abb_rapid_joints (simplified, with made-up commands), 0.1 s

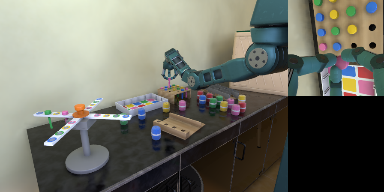R joints 0 60 59 -32 -58 -151, 791 -83 182, 42 -23 -88, -77 41 -48, 13, tips 0 -8 147, 15 9 151, -16 9 151. Torso joints 457. Base. Camera -291 598 475, 87 -39 -32, -42 -91 -4
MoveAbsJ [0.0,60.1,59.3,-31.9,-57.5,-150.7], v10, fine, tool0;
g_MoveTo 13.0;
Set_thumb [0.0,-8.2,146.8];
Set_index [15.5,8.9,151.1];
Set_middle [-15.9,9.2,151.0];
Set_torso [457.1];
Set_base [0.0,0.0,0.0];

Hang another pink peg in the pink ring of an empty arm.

MoveAbsJ [-3.6,57.1,72.1,-30.8,-66.5,-155.1], v600, fine, tool0;
g_MoveTo 0.0;
Set_thumb [0.0,-8.1,146.8];
Set_index [1.8,0.7,144.2];
Set_middle [-2.9,1.8,144.1];
